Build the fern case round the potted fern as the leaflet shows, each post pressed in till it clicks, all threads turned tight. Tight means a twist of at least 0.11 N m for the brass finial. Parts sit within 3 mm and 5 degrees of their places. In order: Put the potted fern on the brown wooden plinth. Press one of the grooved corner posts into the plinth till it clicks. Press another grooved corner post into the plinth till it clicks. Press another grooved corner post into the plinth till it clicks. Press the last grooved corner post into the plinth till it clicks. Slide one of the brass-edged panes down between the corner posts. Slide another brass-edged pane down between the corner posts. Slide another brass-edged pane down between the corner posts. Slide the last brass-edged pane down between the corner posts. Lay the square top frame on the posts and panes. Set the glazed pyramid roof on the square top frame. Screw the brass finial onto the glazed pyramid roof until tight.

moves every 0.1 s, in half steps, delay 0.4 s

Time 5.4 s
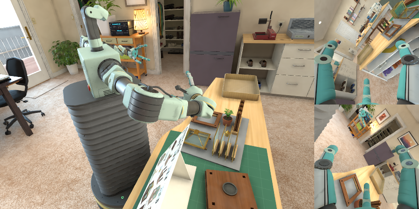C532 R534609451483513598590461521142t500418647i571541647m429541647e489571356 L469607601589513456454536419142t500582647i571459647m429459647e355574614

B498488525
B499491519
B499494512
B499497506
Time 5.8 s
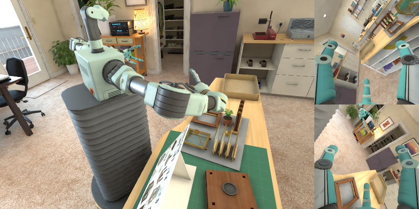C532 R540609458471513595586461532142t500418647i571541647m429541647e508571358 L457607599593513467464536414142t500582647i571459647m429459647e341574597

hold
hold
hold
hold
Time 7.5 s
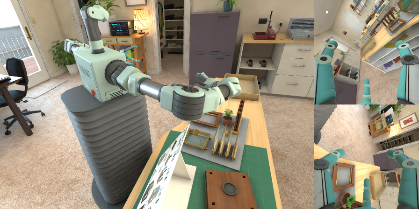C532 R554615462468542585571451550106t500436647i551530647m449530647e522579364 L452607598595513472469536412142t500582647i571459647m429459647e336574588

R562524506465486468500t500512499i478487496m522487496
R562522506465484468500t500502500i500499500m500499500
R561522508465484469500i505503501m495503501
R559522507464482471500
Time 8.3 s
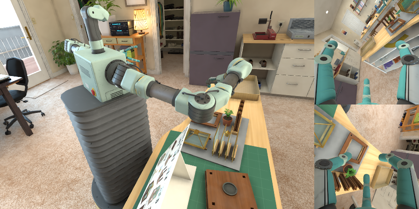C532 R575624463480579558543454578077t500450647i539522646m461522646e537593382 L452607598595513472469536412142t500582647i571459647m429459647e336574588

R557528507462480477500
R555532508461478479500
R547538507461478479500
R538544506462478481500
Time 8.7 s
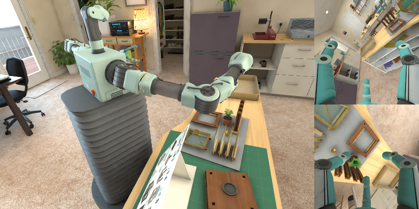C532 R585629464488592538527466590085t500449647i544525647m456525647e544592394 L452607598595513472469536412142t500582647i571459647m429459647e336574588

R529546502468482484500
R521544501476488489500
R511530500
R504516500494496498500
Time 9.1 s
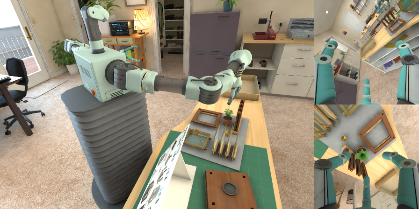C532 R595634465496598517513484598085t500449647i544525647m456525647e548589406 L452607598595513472469536412142t500582647i571459647m429459647e335574587

hold
hold
hold
hold
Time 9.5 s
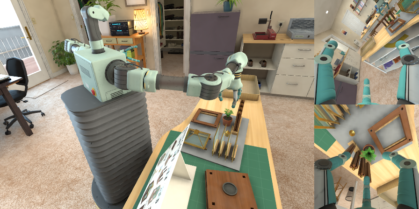C532 R599642466502600502504498600085t500449647i544525647m456525647e550589413 L452607598595513472469536412142t500582647i571459647m429459647e335574587

hold
hold
R497496497
hold
R497496497
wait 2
R499514515503496499500
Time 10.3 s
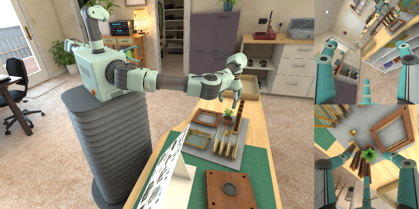C532 R600642466502600501503499600085t500449647i544525647m456525647e550589413 L452607598595513472469536412142t500582647i571459647m429459647e335574587

R498532529503494497500
R499556532503494497500
R500572522
R501582509
R501586503
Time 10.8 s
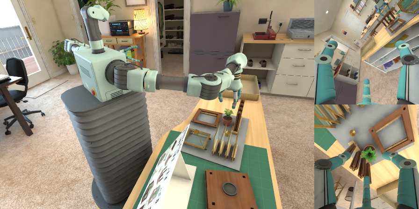C532 R599643466502600501503499600085t500449647i544525647m456525647e550590413 L452607598595513472469536412142t500582647i571459647m429459647e335574587

R502586501
R503586499
R500586500
R500582500
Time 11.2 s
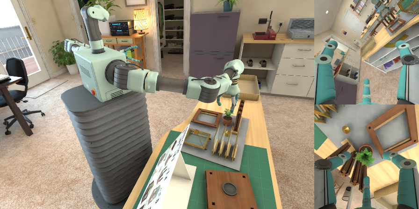C532 R600653470503600502500498600085t500449647i544525647m456525647e550596416 L452607598595513472469536412142t500582647i571459647m429459647e335574587

R500566500
R500548500
R500528500
hold
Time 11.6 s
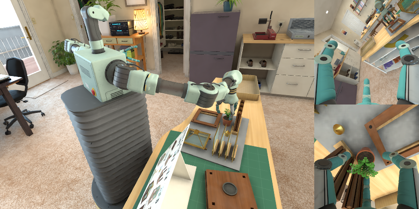C532 R600668471503600503500497600085t500449647i544525647m456525647e549603419 L452607598595513472469536412142t500582647i571459647m429459647e335574587

hold
hold
hold
Rt500505500i496498500m504498500
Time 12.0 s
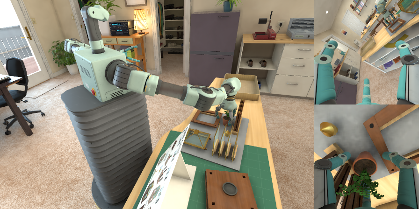C532 R600678471503600503500497600085t500449647i544525647m456525647e548608421 L452607598595513472469536412142t500582647i571459647m429459647e335574587

hold
Rt500505500i496498500m504498500
Rt500505500i496497500m504497500
Rt500505500i496497500m504497500
Rt500505500i496497500m504497500
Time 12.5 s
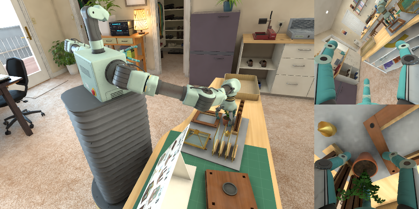C532 R600678471504600503500497600082t500451647i543525647m457525647e548609421 L452607598595513472469536412142t500582647i571459647m429459647e335574587

Rt500505500i495498500m505498500
Rt500505500i495498500m505498500
Rt500505500i495497500m505497500
Rt500505500i495497500m505497500
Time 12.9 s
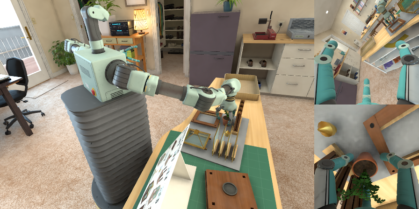C532 R600678471504600503500497600071t500457647i538522647m462522647e548609421 L452607598595513472469536412142t500582647i571459647m429459647e335574587

Rt500506500i495497500m505497500
Rt500501500i495497500m501499500
Ri495497500
Ri495497499
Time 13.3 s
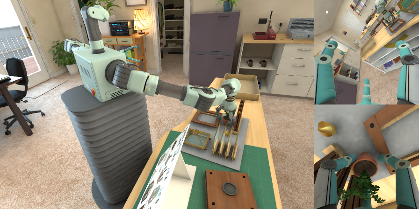C532 R600678471504600503500497600059t500463647i533519647m467519647e548609421 L452607598595513472469536412142t500582647i571459647m429459647e335574587

Rt500504499i497498499m504497499
Rt500509498i493496497m510494497
Rt500513496i488493495m516491495
Rt500513496i486492494m516491494
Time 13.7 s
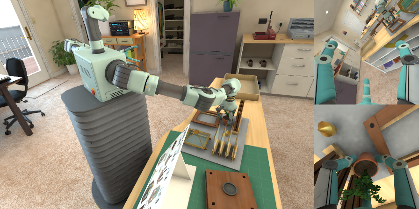C532 R600678471504600503500497600054t500464647i528516647m468519647e548609421 L452607598595513472469536412142t500582647i571459647m429459647e335574587

Ri487492495
hold
hold
R499480497
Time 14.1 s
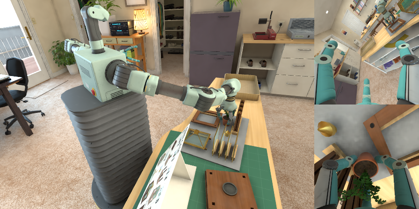C532 R600678471504600503500497600051t500466647i527515646m469518647e548609421 L452607598595513472469536412142t500582647i571459647m429459647e335574587

R497460497
R497428497
R495400496
R496376494
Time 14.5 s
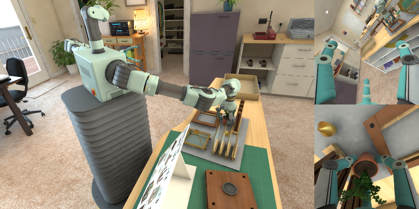C532 R600678471504600503500497600051t500466646i527515646m470518646e548609421 L452607598595513472469536412142t500582647i571459647m429459647e335574587

R494362493
R494358493i486494495m514490495
R493358491
R487368472502502501500
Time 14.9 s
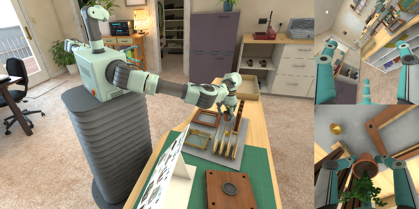C532 R600667471504600503500497600050t500466646i527515646m470518646e549604419 L452607598595513472469536412142t500582647i571459647m429459647e335574587

R480386445502506501500
R471424412499510502500
R463462388499514502500
R459490371499514502500
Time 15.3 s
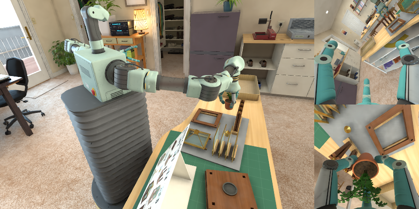C532 R599644470504600503500497600050t500466646i526515646m470518646e550592415 L452607598595513472469536412142t500582647i571459647m429459647e335574587

R457502364500516500500
R457506364500516500500
R455508363500516500500
R455508365500516500500
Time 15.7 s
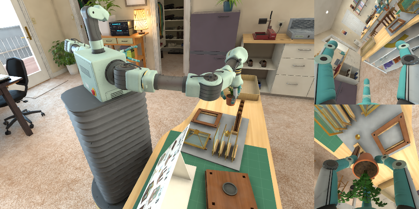C532 R595633456504600503506497600050t500466646i526515646m470518646e548585404 L452607598595513472469536412142t500582647i571459647m429459647e335574587

R455508365500516500500
R455506365500516500500
R457506364500516500500
R457506364499516502500
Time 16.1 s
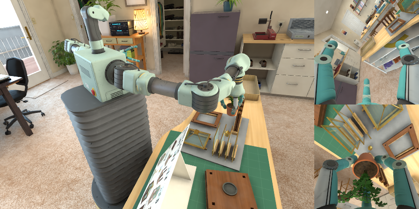C532 R588634434504600502515497599050t500466646i526515646m470518646e539585384 L452607597595513472469536412142t500582647i571459647m429459647e336574587

R455508365499516502500
R457512366500516500500
R456518368500516500500
R458534373500516500500e424480452
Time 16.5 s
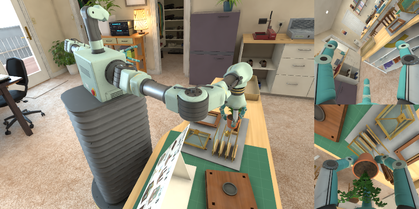C532 R582636411505600502524497597050t500466646i526515646m470518646e526581367 L452607597595513472469536412142t500582647i571459647m429459647e336574588

R461552378500516500500e435486463
R464570386500516500500e445494471
R464582392500516500500e459500478
R466588397500516500500
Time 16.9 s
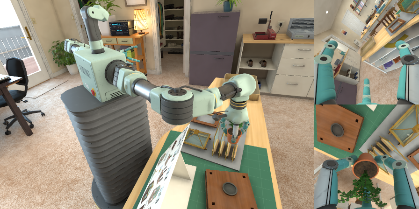C532 R575639390504600502532497595050t500466646i526515646m470518646e512575356 L452607597595513472469536412142t500582647i571459647m429459647e336574588

R467588406498514499500
R474580422498512499500
R480566441498508499500
R487542465
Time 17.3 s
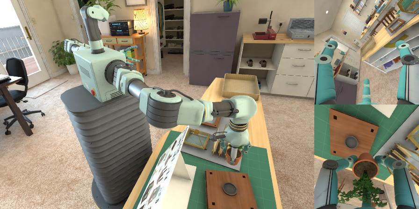C532 R569651371504600502541497591050t500466646i526515646m470518646e502573351 L452607597595513472469536412142t500582647i571459647m429459647e336574588

hold
hold
hold
hold
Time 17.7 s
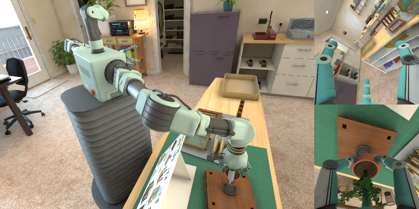C532 R565664358504600501546497589050t500466646i526515646m470518646e500575349 L452607597595513472469536412142t500582647i571459647m429459647e336574588

hold
Rm513490495
R498500499
R501506498499502502500
R501510498
R501512498499500504500
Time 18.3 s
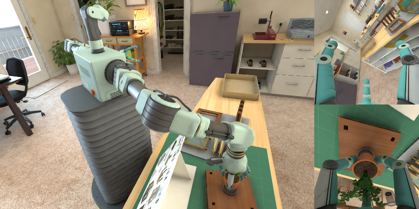C532 R565666357504600501547497588050t500466646i526515646m470518646e500575349 L452607597595513472469536412142t500582647i571459647m429459647e336574588

R499512497
R498512499
R498512499
R498512499
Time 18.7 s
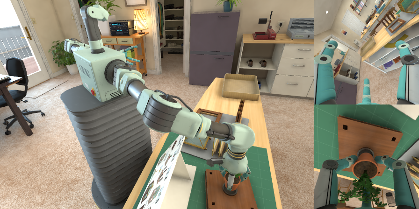C532 R565667357504600500547498588050t500466646i526515646m469517646e501576350 L452607597595513472469536412142t500582647i571459647m429459647e336574588

R498512499
R498512499
R497510501
R497510501i488493496m514491496
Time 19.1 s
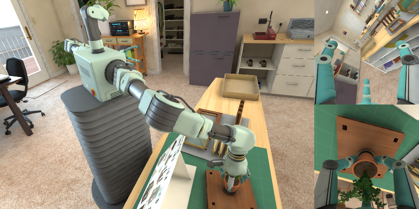C532 R565670357502600500547499588050t500466646i526515646m469517646e503576351 L452607597595513472469536412142t500582647i571459647m429459647e336574588

hold
R498502499
hold
hold
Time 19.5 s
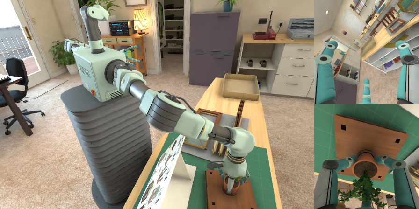C532 R565672357502600500547499588050t500466646i526515646m469517646e504577351 L452607597595513472469536412142t500582647i571459647m429459647e336574588

Rt500508498i491495497m510494497
Rt500502499i497499499m503498499
Rt500499500i501500500m499500500
Rt500498500i502501500m498501500
Rt500497500i503502500m497501500
Rt500496500i504503500m496502500
Rt500488500i513508500m490506500
Rt500484500i517510500m486508500
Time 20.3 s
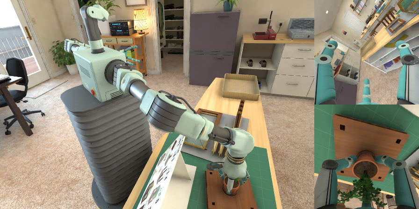C532 R565673357502600500547499588053t500465646i527516646m468518646e504577351 L452607597595513472469536412142t500582647i571459647m429459647e336574588

Rm489506500
Rm494504500
Rt500497500i504502500
hold
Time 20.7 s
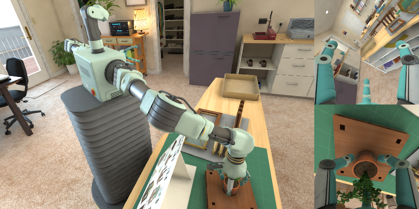C532 R565673357502600500547499588069t500457647i535520647m462522647e504577351 L452607597595513472469536412142t500582647i571459647m429459647e336574588

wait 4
R498490499
R498468499
R496438500e473488488
R496404500
R496380505499500497500
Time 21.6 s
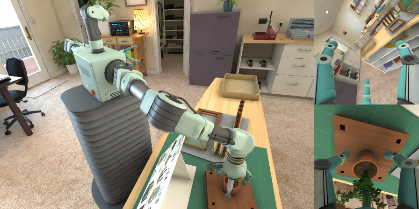C532 R565673357502600500547499588091t500446647i547527647m454527647e504577351 L452607597595513472469536412142t500582647i571459647m429459647e336574588

R501368515494500493500
R510374536489502485500
R525404569484502475500e484480496
R539438600481502465500e506500502
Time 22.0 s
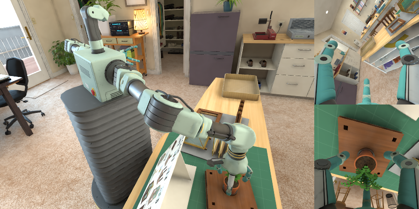C532 R565665357503600500547499588091t500446647i547527647m454527647e501575350 L452607597595513472469536412142t500582647i571459647m429459647e336574588

R548468621482500457500
R554482627485500454500
R556490630491498456500
R556492628498498461500
